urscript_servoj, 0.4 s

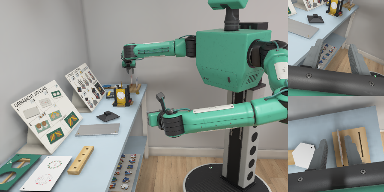R joints 85 45 105 72 81 46 18, 114 -966 142, -35 -42 -84, -76 65 -1, 31. L joints 75 39 -88 80 -19 65 -95, 609 61 231, -30 -93 -20, -95 31 1, 47. Torso joints 639. Base. Camera 1156 821 637, -52 -79 -33, -83 56 -5
servoj([1.4897, 0.7912, 1.8256, 1.2601, 1.4055, 0.8032, 0.3072]) # right
rq_move(183) # right
servoj([1.3088, 0.6774, -1.5309, 1.3995, -0.3281, 1.1319, -1.6508]) # left
rq_move(147) # left
set_torso([0.639])
set_base([0.000, 0.000, 0.0000])

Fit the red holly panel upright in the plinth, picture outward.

servoj([1.4255, 0.7984, 1.9171, 1.2380, 1.4204, 0.7463, 0.3229]) # right
rq_move(210) # right
set_base([0.000, 0.000, 0.0005])
